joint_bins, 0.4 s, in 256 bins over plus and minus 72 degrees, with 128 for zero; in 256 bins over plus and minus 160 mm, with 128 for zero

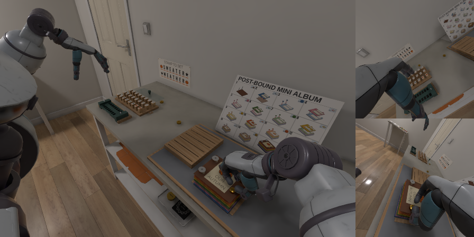R joints 129 71 -90 119 113 -58 -36, 618 -225 873, 1 3 -100, 21 98 4, 2, tips 24 42 133, 27 73 135, 9 55 93. L joints 8 78 72 125 89 -98 23, 490 526 1084, 0 0 -100, -100 0 0, 119, tips 21 14 152, 30 -130 154, 6 -130 154. Torso joints 265. Base. Camera 279 -374 1353, 53 65 -55, 76 -65 -3

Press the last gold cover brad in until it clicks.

127 128 128 128 128 128 128 1 128 132 128 129 123 128 128 128 128 128 128 128 128 128 128 128 255 128 128 128 128 128 128 128 128 128 128 128 128 128
